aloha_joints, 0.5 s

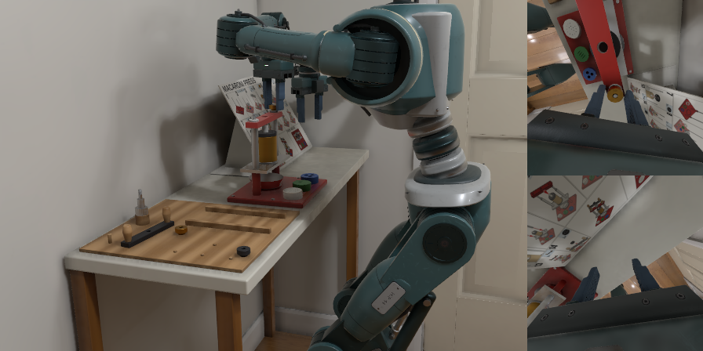R joints 104 85 -106 122 -90 87 -114, 348 -370 152, 0 0 -100, -48 -88 0, 59. L joints 98 -10 -87 78 -83 93 -29, 379 -142 221, 0 0 -100, 89 -46 0, 35. Torso joints 354. Base. Camera -170 1353 455, 35 -90 -26, -93 -36 -3
[1.709, -0.173, -1.525, 1.359, -1.444, 1.622, -0.513, 0.32, 1.809, 1.479, -1.852, 2.135, -1.579, 1.519, -1.988, 0.54, 0.354, 0.000, 0.000, 0.000]

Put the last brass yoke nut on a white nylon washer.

[1.731, -0.173, -1.549, 1.357, -1.415, 1.600, 0.206, 0.34, 1.809, 1.479, -1.852, 2.135, -1.579, 1.519, -1.988, 0.54, 0.354, 0.000, 0.000, 0.000]
